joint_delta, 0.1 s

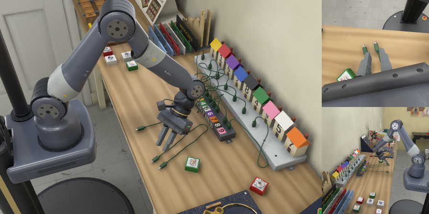R joints 15 45 89 -24 76 -27, 381 -176 908, -54 -26 -80, -42 91 -1, 22. Torso joints 511. Base. Camera 117 -913 1848, 24 68 -70, 94 -33 0

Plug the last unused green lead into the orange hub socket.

R494540500470514522500 B500500500
